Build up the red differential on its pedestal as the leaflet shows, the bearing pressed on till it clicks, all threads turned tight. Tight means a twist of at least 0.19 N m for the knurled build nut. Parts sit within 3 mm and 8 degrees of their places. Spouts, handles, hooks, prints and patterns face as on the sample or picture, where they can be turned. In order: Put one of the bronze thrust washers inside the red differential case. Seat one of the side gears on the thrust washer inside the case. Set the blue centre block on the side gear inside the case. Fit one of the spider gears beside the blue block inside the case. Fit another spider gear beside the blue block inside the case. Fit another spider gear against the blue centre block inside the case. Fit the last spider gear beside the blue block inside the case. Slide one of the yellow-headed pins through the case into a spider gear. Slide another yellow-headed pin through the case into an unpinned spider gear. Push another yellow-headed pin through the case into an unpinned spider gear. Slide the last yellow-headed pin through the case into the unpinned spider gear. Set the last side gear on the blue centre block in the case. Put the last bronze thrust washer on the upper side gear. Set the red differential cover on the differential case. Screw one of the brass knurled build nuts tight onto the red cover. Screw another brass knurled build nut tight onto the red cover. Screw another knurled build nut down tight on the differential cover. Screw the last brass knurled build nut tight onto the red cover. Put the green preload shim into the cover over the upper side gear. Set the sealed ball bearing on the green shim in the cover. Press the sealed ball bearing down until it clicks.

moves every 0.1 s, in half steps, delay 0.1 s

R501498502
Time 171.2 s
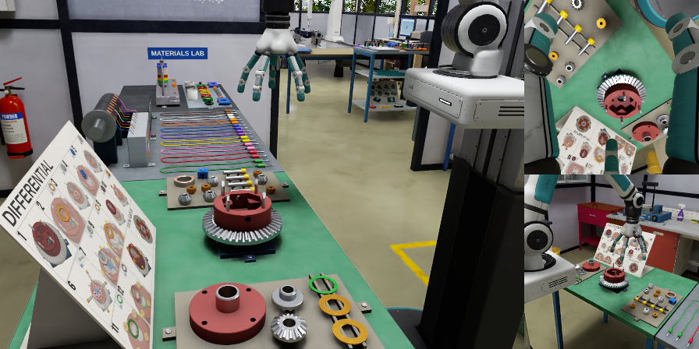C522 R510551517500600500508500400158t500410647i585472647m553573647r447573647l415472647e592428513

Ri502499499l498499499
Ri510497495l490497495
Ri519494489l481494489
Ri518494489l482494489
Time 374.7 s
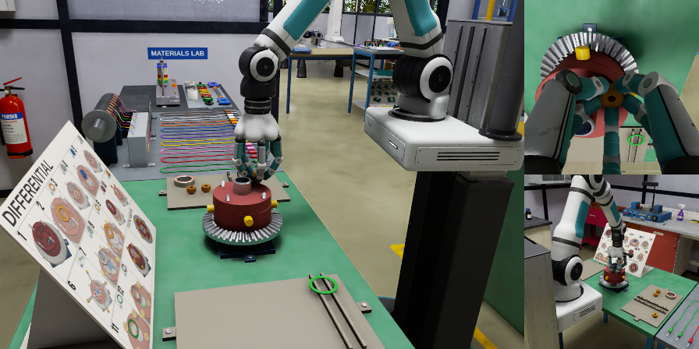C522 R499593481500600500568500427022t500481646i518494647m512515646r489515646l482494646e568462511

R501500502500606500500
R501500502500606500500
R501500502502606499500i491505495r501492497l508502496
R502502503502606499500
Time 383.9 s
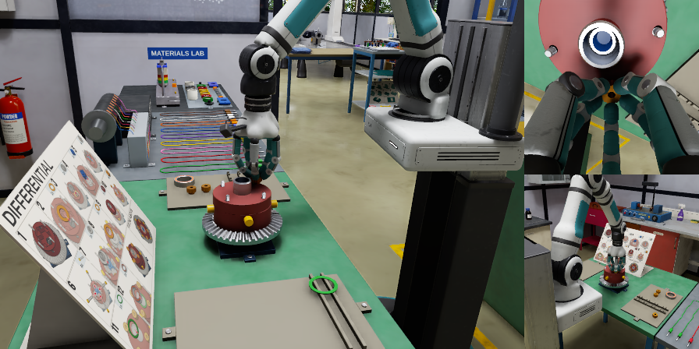C522 R499592481500600499521501598019t500483647i516495646m510514647r489514647l482494648e569462511

R502506503500608500500l502500499
R502506503500590500500
R502506503500548500500l503500498
R502506503500516500500
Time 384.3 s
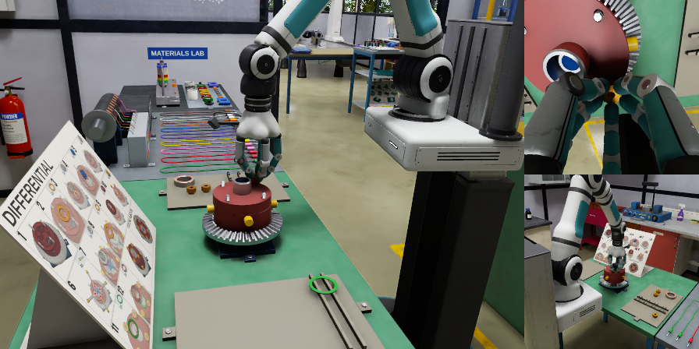C522 R499592481500600500581500559019t500483647i516495646m510514647r489515647l482494647e569462511

Rm500500499r502499499l503501498
hold
R502502503
R502494503l503500499
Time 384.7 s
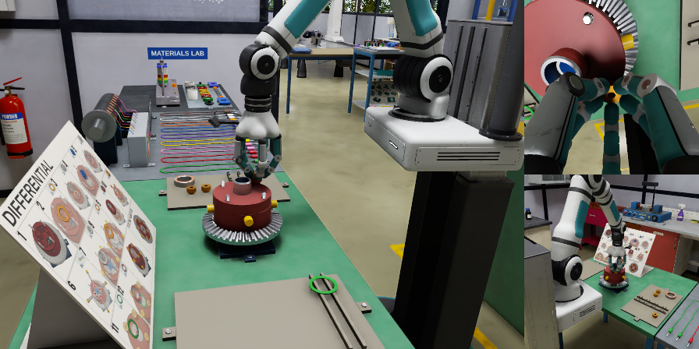C522 R499592481500600500584500554019t500483647i516495646m510514646r489515647l483495647e569462511

R502490503499482498500m499499500r503499499
R502490503500442500500r502499500
R501494502500408500500r500500501l499500501
R503498500500396500500m501500500r498500501
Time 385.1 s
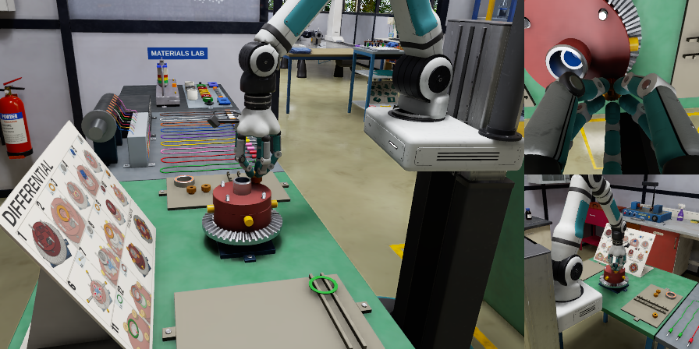C522 R499591481500600500567500575018t500483647i516495647m510514646r492514646l485495646e569461512

R501498502500394500500m501500500
R502498503500394500500r499500500
R502498503498394501500
R501500502498394501500
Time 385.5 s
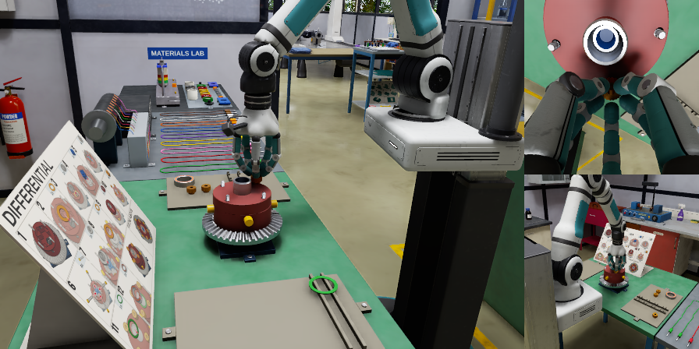C522 R499591481500600500495500600019t500483647i516495647m510514646r490514647l484495647e569461512

R501498502500394500500
R501498502500394500500
R501498502500394500500
R502500503500394500500
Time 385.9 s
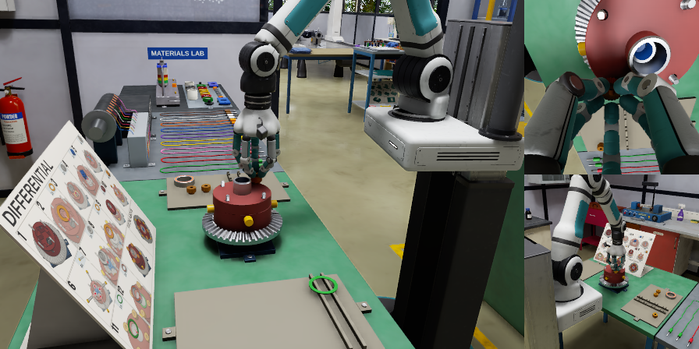C522 R499591481500600500426500568019t500483647i516495647m510514646r490514647l484495647e569461512

R504500502500394500500
R502498503500396500500
R501498502500394500500
R501498502500394500500
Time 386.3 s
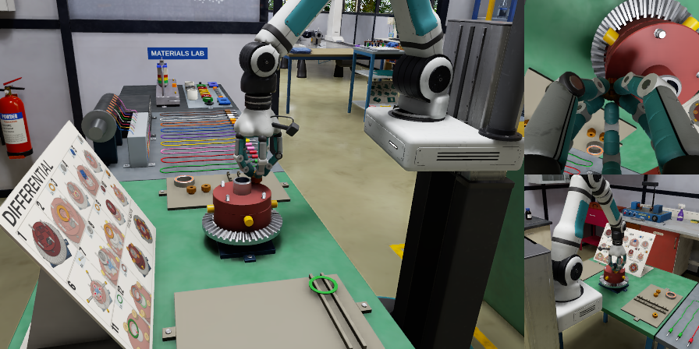C522 R499591481500600500400500497019t500483647i516495647m510514646r490514647l484495647e569461512

R501498502500394500500
R501498502500394500500
R502498503500394500500
R502500503500394500500
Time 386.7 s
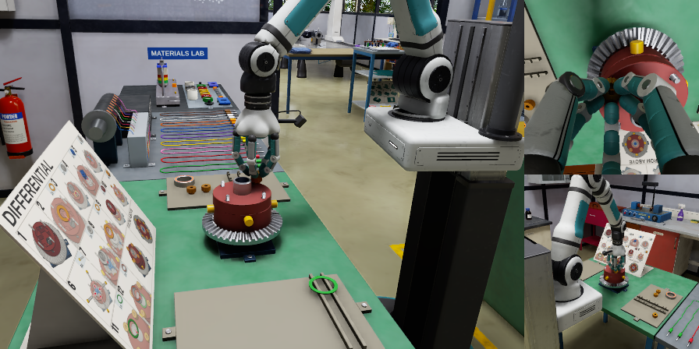C522 R499591481500600500431500427019t500483647i516495647m510514646r490514647l484495647e569461512

R501500502500394500500
R501498502500394500500
R501498502500394500500
R502498503500396500500
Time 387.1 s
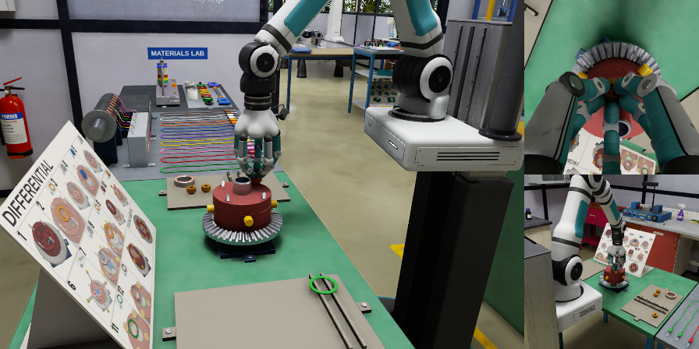C522 R499591481500600500502500400019t500483647i516495647m510514646r490514647l484495647e569461512

R502498503500396500500
R503498500498394501500
R503498500498394501500
R501498502500394500500
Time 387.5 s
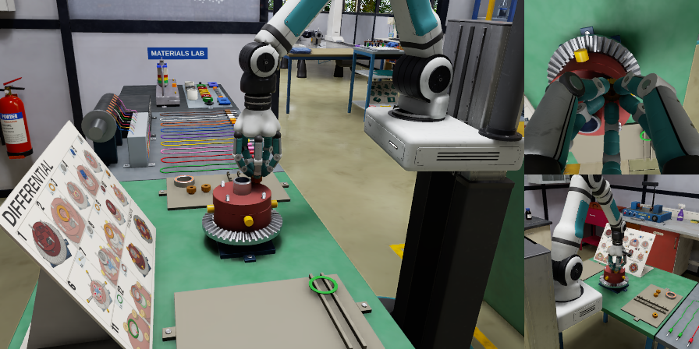C522 R499591481500600500571500430019t500483647i516495647m510514646r490514647l484495647e569461512

R502498503500394500500
R502500503500394500500
R501500502500394500500
R501502502500422500500
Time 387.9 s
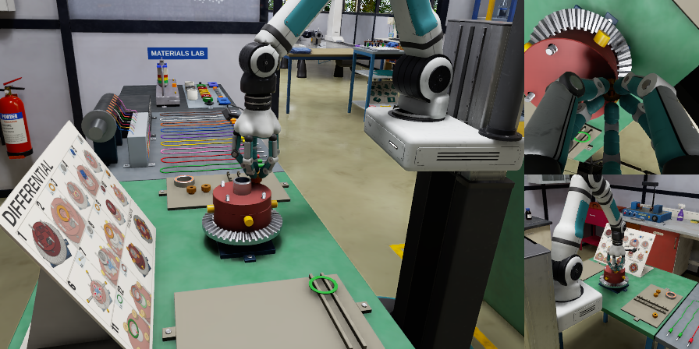C522 R499591481500600500600500500019t500483647i516495647m510514646r490514647l484495647e569461512

R501508502500464500500
R502510503500518500500
R502508503500568500500i500499500
R502508503500598500500l499500500
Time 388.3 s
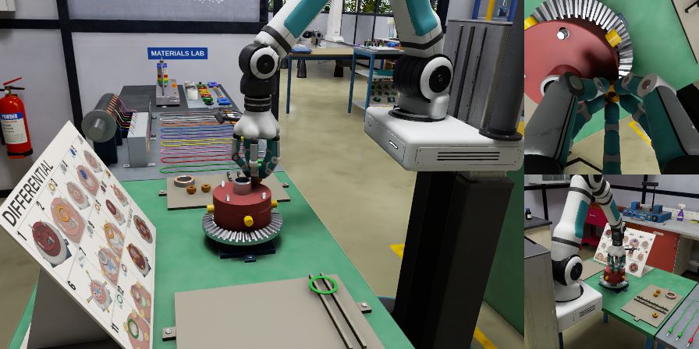C522 R499592481500600500599500513018t500483647i516495646m511513646r490514646l484495646e568462511

R502508503500606500500
R502508503500608500500m499501500
R502508503500610500500m499501501
R502506503500610500500
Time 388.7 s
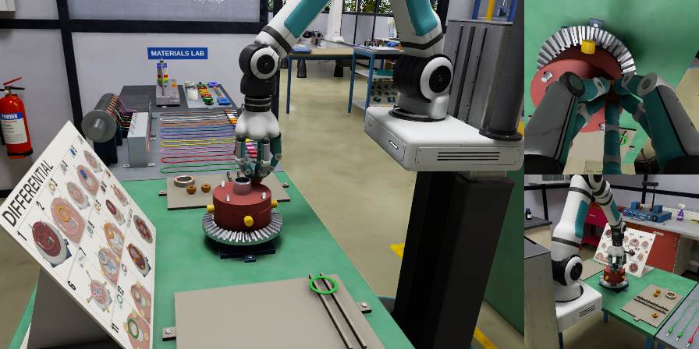C522 R499592481500600500581500441018t500483647i516495646m511513646r491514646l484495646e569462511

R502506503500608500500r499500501l499499501
R502508503500608500500t500501499
R502508503500608497500
R501508502500608497500i500500501m498502501r498500501
